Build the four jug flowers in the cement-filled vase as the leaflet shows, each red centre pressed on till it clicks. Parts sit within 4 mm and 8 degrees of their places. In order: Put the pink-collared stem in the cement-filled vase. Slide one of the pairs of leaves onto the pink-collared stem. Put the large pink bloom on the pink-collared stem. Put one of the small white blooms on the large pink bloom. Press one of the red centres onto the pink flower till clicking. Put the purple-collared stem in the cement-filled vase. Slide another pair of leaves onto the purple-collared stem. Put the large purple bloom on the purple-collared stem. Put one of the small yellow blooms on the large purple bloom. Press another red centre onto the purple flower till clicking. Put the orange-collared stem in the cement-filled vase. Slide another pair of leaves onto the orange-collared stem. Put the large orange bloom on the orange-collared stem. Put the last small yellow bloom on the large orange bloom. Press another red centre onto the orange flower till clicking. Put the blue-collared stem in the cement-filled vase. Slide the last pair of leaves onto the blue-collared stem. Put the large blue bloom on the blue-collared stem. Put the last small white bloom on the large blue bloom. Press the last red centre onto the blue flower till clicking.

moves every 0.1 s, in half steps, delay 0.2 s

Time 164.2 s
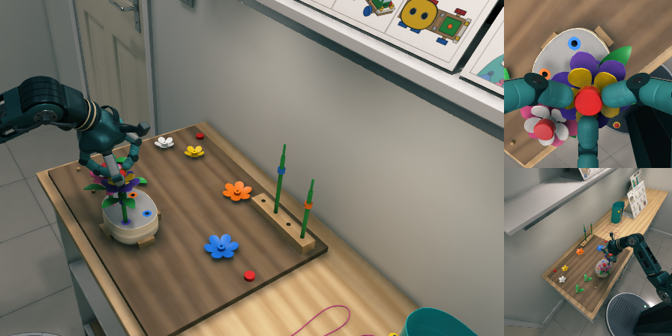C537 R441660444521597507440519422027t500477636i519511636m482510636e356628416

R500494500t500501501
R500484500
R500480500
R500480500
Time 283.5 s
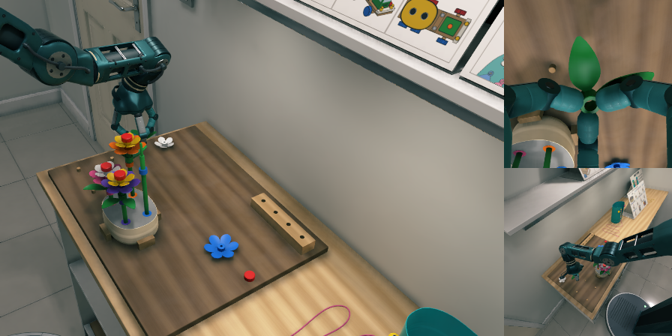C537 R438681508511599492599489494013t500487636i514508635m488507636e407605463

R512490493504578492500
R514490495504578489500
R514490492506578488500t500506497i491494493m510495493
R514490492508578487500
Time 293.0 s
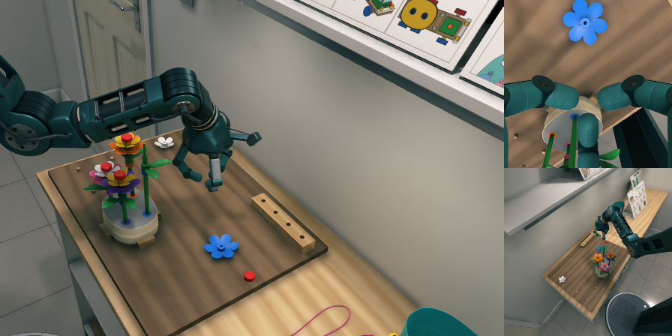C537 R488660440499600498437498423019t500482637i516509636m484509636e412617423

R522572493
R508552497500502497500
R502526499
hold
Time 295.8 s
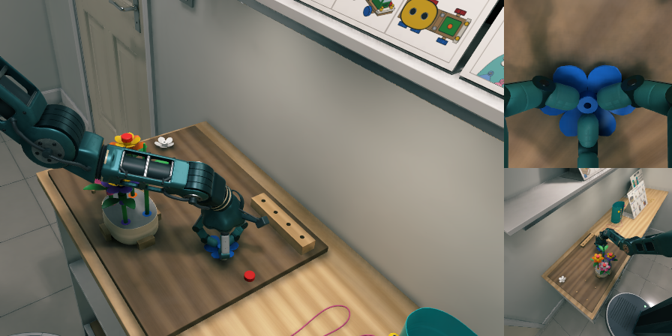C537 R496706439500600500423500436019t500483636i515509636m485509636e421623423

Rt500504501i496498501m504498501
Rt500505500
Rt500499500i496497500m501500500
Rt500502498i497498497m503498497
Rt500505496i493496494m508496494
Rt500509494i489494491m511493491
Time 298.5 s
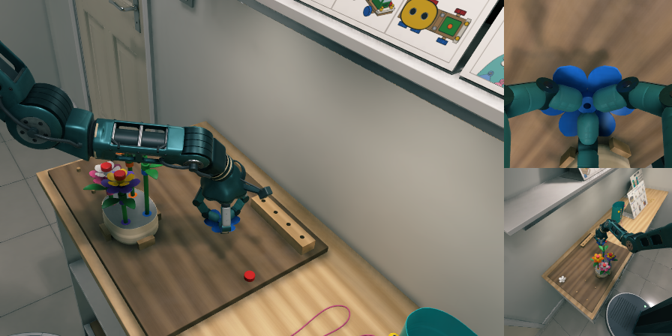C537 R495686439500600500424500435012t500485636i512507636m487507636e418612422

hold
R500498500
R500482500
R500460500
R496432501
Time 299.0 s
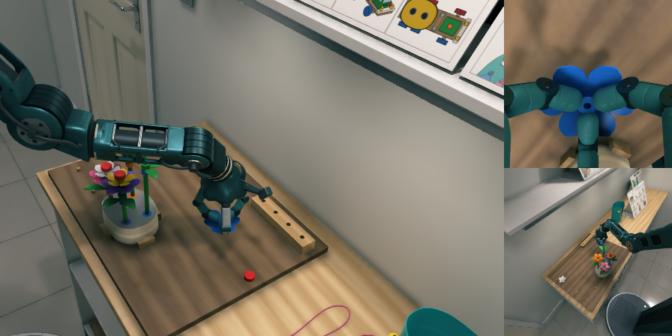C537 R495686439500600500424500435012t500485636i512507636m487507636e418613422

R492408503i491494493m509494494
R486396505t500508495i490494492m510493493
R478392507500502503500i489493491m511492491
R464396509m511492491
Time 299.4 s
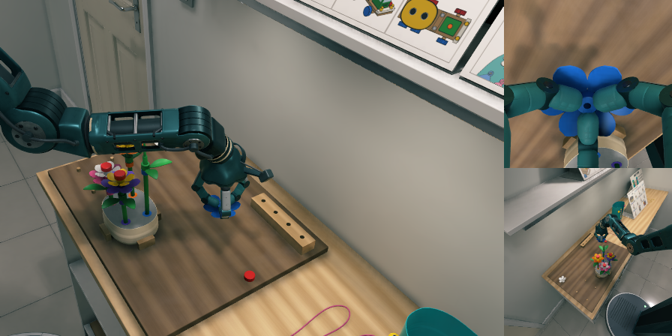C537 R495672440501600500424501435012t500485636i512507636m487507636e415615422

R451404515499502506500m511492491
R433422521m511492491
R414440525499500506500m511492491
R402456529499502506500m511492491
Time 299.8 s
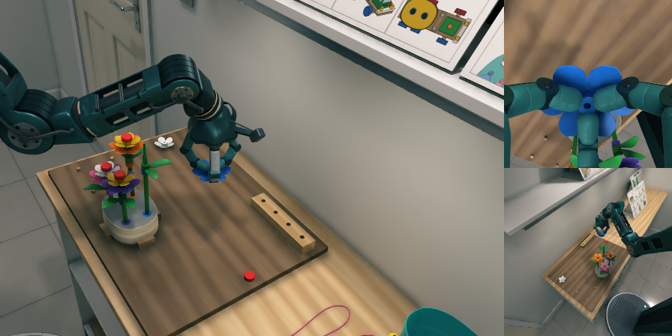C537 R487650442500600500423500436012t500485636i512507636m487507636e413616423

R396464531499502506500i489493491m511492491
R397470530499502506500i489493491m511492491
R405472530499500506500i489493491m511492491
R427478523499500506500i489493491m511492491
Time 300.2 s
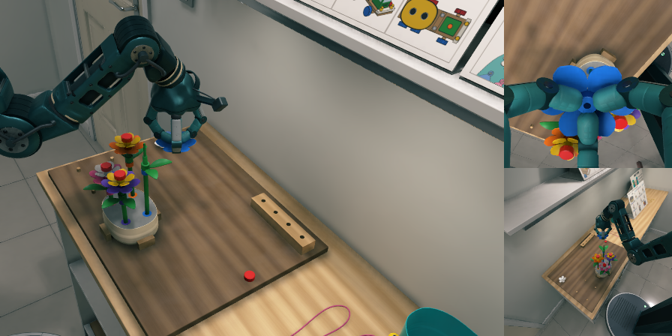C537 R467639447498600500422498437012t500485636i512507636m487507636e403621426

R448484514i489493491m511492491
R472492509i489493491m511492491
Ri489493491m511492491
Ri489493491m511492491
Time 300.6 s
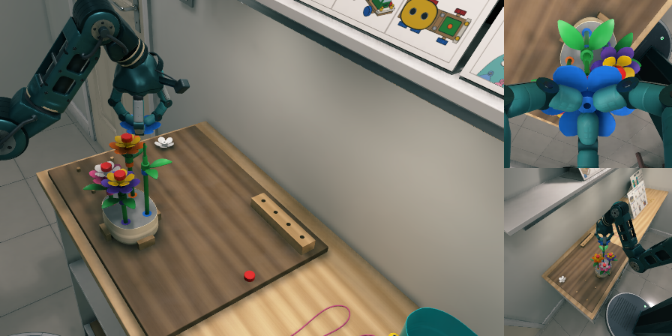C537 R451634452496600500422496437012t500485636i512507636m487507636e396623427

Ri489493491m511492491
Ri489493491m511492491
R506508498500502500500i489493491m511492491
R512516496500504500500i489493491m511492491
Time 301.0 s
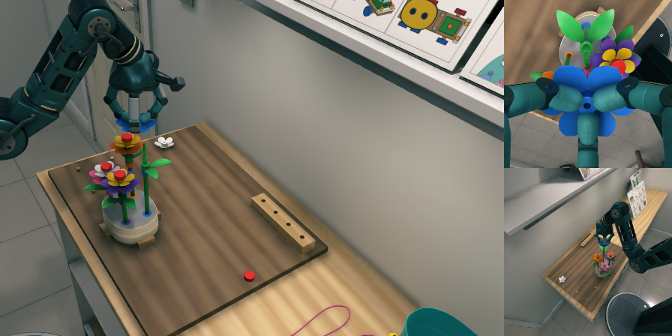C537 R450634453495600499422496437012t500485636i512507636m487507636e396623427

R515524494502504499500i489493491m511492491
R515526494500504497500i489493491m511492491
R509524496500504497500i489493491m511492491
R504522499i489493491m511492492
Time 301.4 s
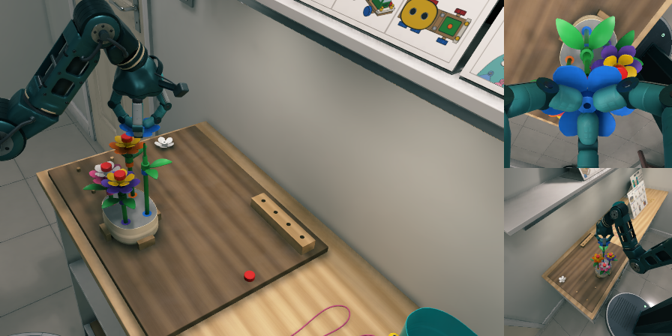C537 R452637452495600500421496439012t500485636i512507636m487507636e395624427

R502514499i489493491m511492492
Ri489493491m511492491
Ri489493491m511492491
Ri489493491m511492491
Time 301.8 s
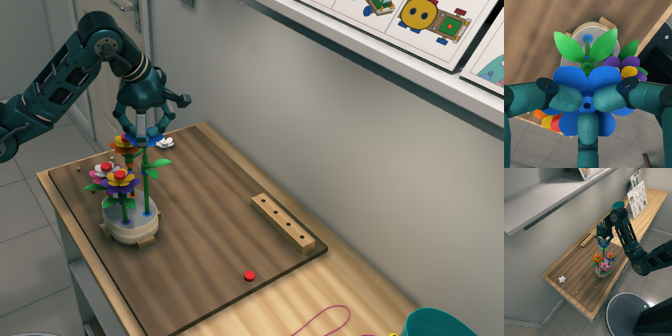C537 R453641451496600500420497440012t500485636i512507636m487507636e392625426

Ri489493491m511492491
R500502500i489493491m511492491
R498508501i489493491m511492491
R498510501i489493491m511492491
R500510500i489493491m511492491
R500510500i489493491m511492491
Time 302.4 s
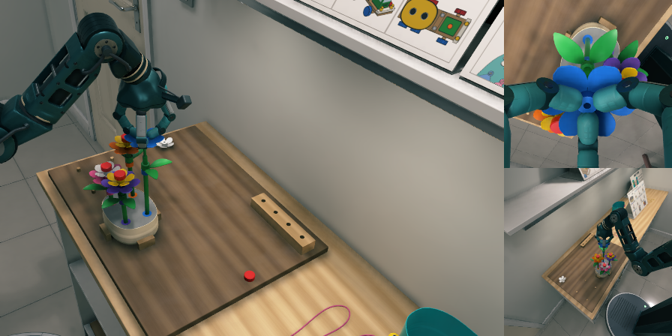C537 R454642451496600500420497440012t500485636i512507636m487507636e392625425

R500512500i489493491m510492491
R500510500i489493491m510492491
R500510500i489493491m510492492
R500512500i489493491m510492492
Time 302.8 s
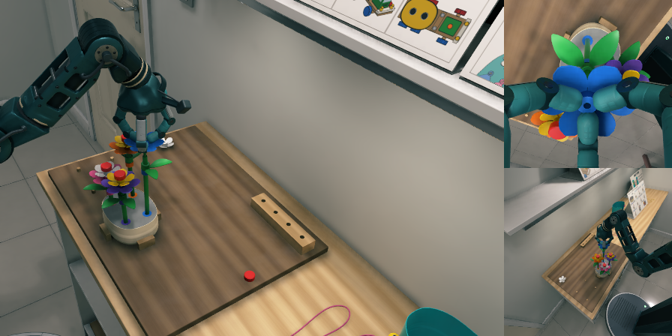C537 R453645451496600500420497440012t500485636i512507636m487507636e390625425

R500512500i489493491m510492492
R500510500i489493491m510492492
R498510501i489493491m510492492
R498510501i489493491m510492492
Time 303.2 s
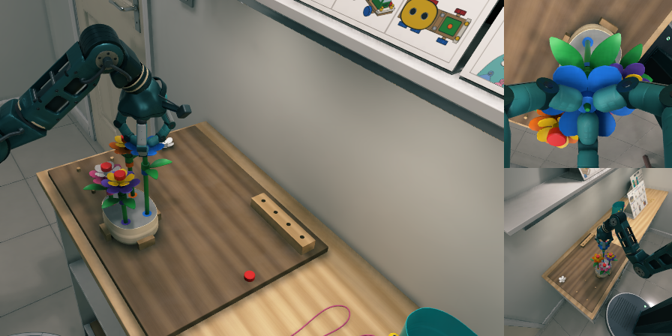C537 R453647451496600500420497440012t500485636i512507636m487507636e389626425

R500510500i489493491m510492492
R500510500i489493491m510492492
R499510498i489493491m510491492
R499508498i489493491m510491492
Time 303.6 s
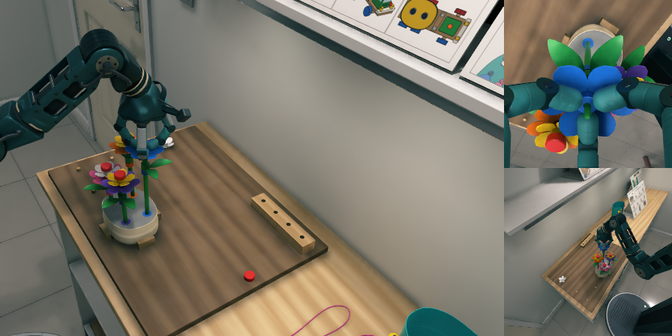C537 R453649451496600500420497440012t500485636i512507636m487507636e388626424

R500504500i489493491m510491492
Ri489493491m510491492
Ri489493491m510491492
Rt500507495i491494492m509493493
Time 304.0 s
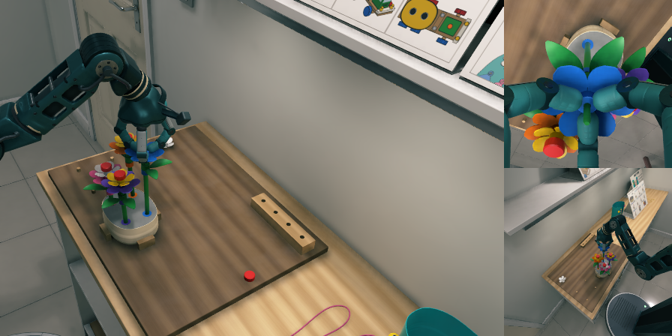C537 R453651451496600500420497440012t500485636i512507636m487507636e387626424

R500500500t500503498i496497497m504497497
R500498500t500499500i501500500m500500501
R500496500m499501500
R500494500t500498500i502501500m498501500
R500480500t500497500i502501500m498501500
R501464502t500498500i502501500m498501500
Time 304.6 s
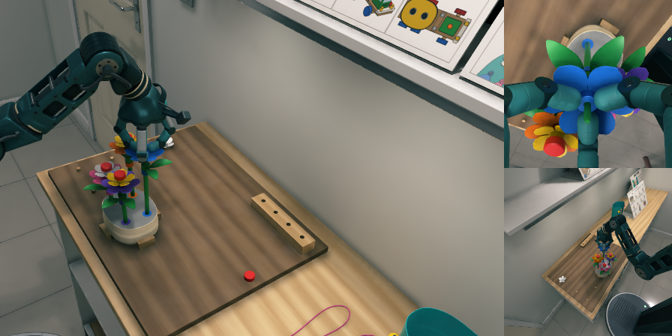C537 R453650451496600500420497440015t500484636i513508637m486508637e387626424

R503458500
R503460500
R502474499
R500490500
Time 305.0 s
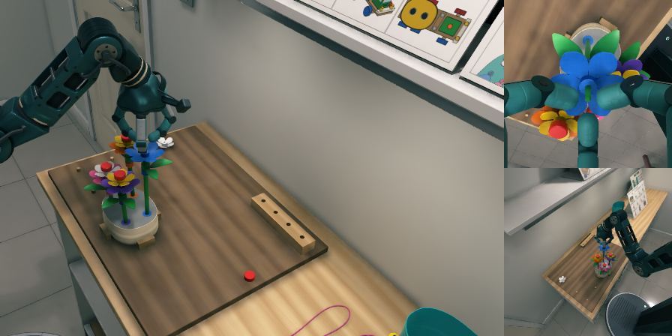C537 R453643451497600500420497440019t500482636i515509637m485509637e391625425

hold
hold
R500486513500498500500
R499474528500494500500
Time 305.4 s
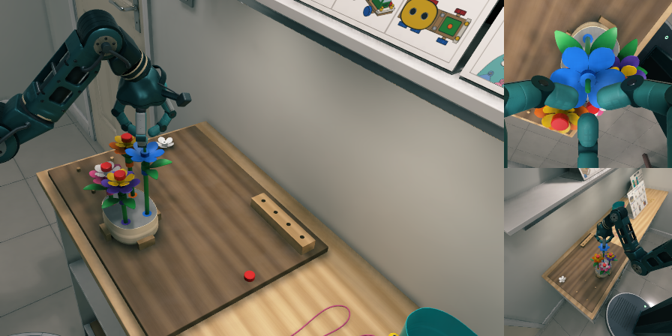C537 R453641451496600500420497440019t500482636i515509637m484509637e393625426

R499480551500472500500
R494498572502446499500
R495510579502430496500
R495516579502424496500
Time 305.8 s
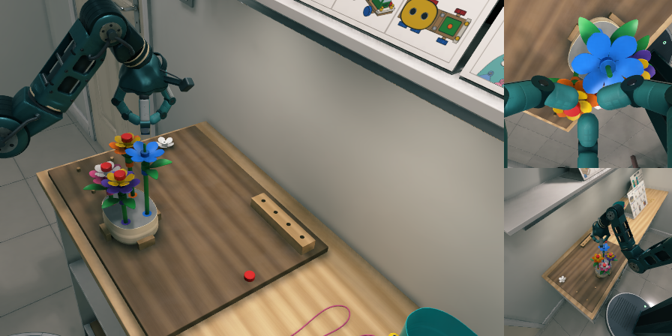C537 R453637459497600500430497429019t500482636i515509637m484509637e396623429

R495518579503422498500
R495520579502424499500
R495524589502444499500
R495526599502468499500
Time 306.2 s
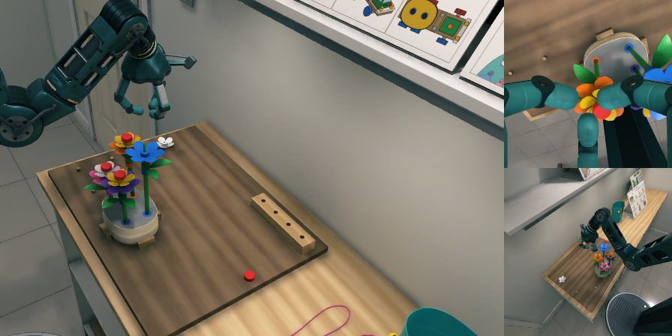C537 R452640477499600499478499402019t500482636i515509637m484509637e400621434

R492526606502486499500
R492524606
R493526603
R493526603
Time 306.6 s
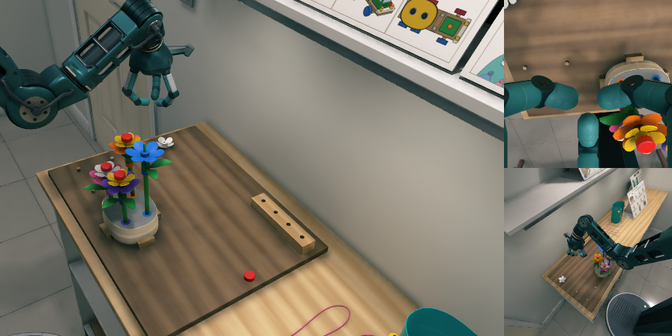C537 R450646498500600499501499400019t500482636i515509637m484509637e403617443

R494526605
R494526605
R494524602
R494522592
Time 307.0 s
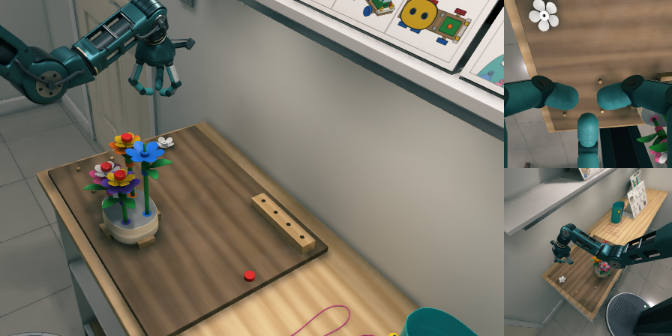C537 R449652521500600498501498400019t500482636i515509637m484509637e405611455

R496518571
R499512546
R501504522
hold
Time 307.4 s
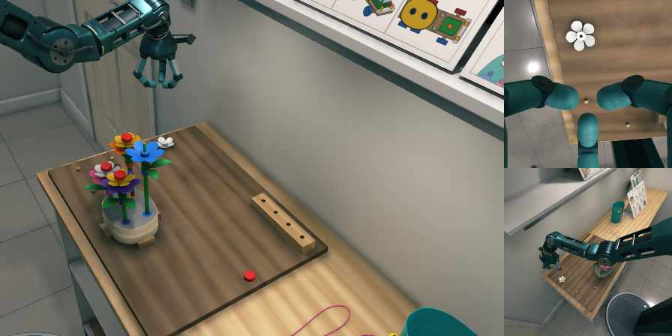C537 R447656538500600498501498400019t500482636i515509637m484509637e407601468

hold
hold
hold
R500504500
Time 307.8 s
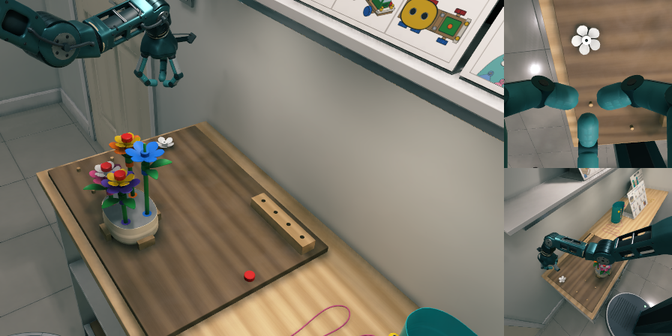C537 R448656540500600499500499400019t500482636i515509637m484509637e408599470

R500514500e500512500
R500526500e500528500
R500538500e500540500
R501548502e500542500
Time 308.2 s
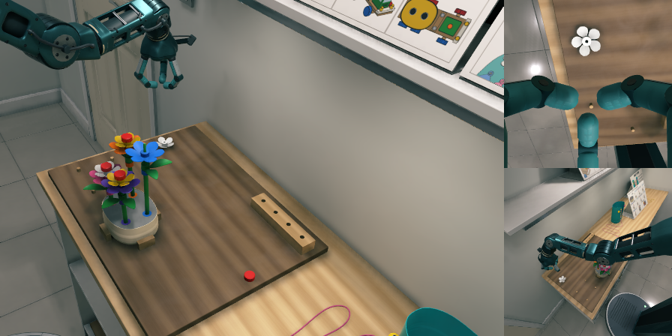C537 R448659540500600499500499400019t500482636i515509637m484509637e408600470

R500554500e500542500
R500546500e500542500
R500542500e500542500
R500540500e500542500
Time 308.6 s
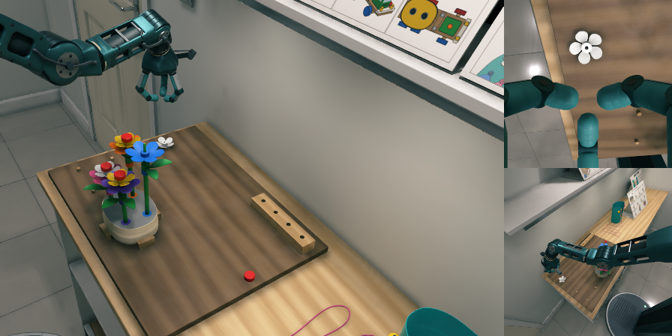C537 R448669540500600499500499400019t500482636i515509637m484509637e408608470

R500540500e500542500
R500542500e500542500
R500542500e500542500
R500540500e500542500
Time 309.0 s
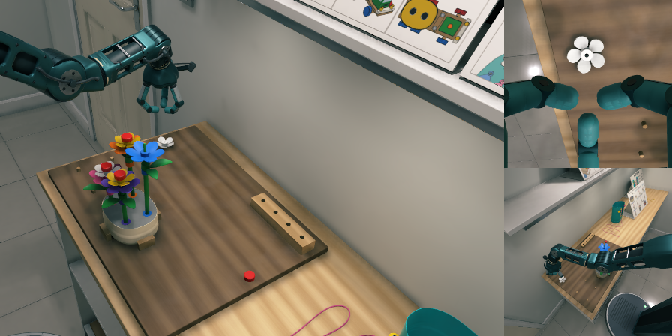C537 R448678540500600499500499400019t500482636i515509637m484509637e408618470

R500540500e500542500
R500540500e500542500
R500534500e500542500
R500520500e500534500
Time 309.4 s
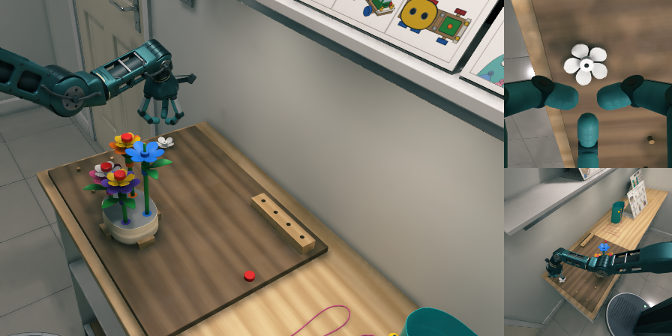C537 R448687540500600499500499400019t500482636i515509637m484509637e408627470

hold
hold
hold
hold
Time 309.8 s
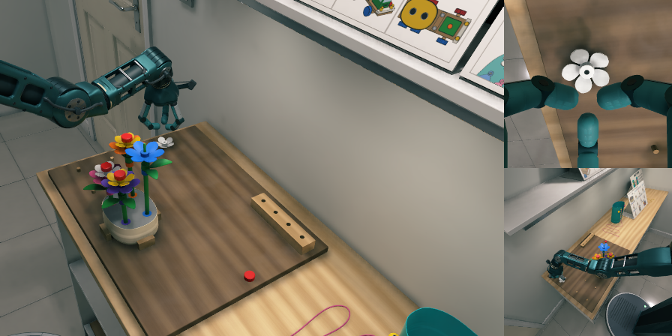C537 R448691540500600499500499400019t500482636i515509637m484509637e408634470

hold
R500524500
R500544500
R499556498501500502500
R500556500
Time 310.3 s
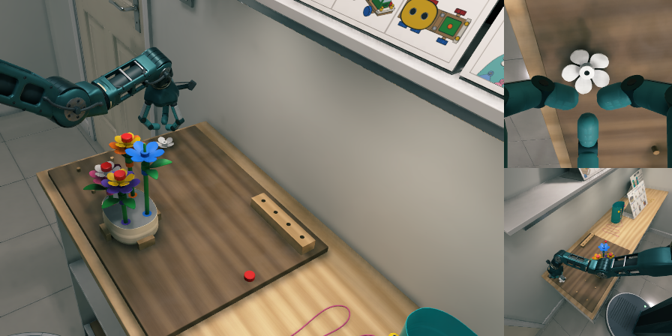C537 R448693540500600499500499400019t500482636i515509637m484509637e408633470

R502548499
R501532502
R500516500
Ri501501501
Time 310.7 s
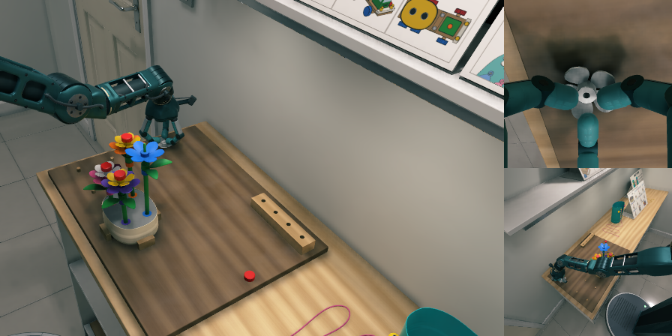C537 R448704540499600500500500400019t500482636i515509637m484509637e409631471

hold
Ri502501501
R499508498t500502500i499499501m501499501
Rt500505500i497498501m503498501
hold
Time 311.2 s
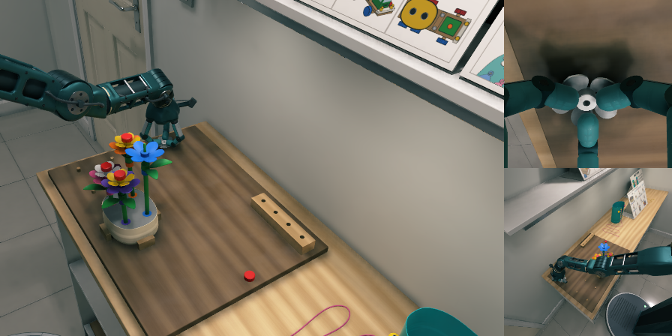C537 R448705540500600500500500400018t500482636i515508636m485509635e409630472

Rt500499501i497498501m503498501
Rt500499500i500500501m500500501
Rt500503498i496498497m504498497
R499506498
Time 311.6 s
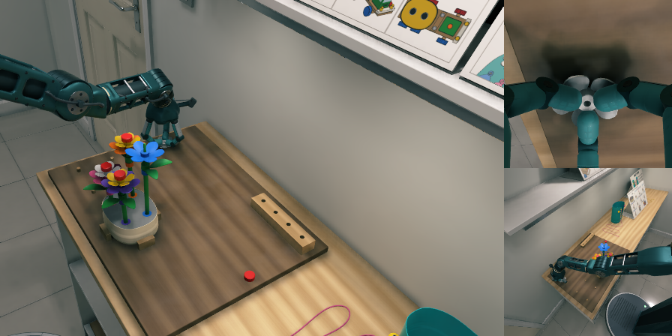C537 R448705540500600500500500400013t500485637i512507636m488507636e409630472

R499492498
R499476498i495497497
R500464500t500504498m505497497
R499464498500502500500i494497496m506497496
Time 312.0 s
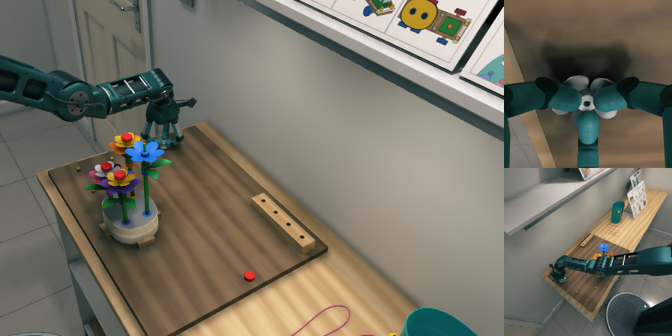C537 R448705540500600500500500400012t500485636i512507636m488507636e409631471

R499478498t500505497i493496495m507496495
hold
R500500500t500506496i492496494m508496494
hold
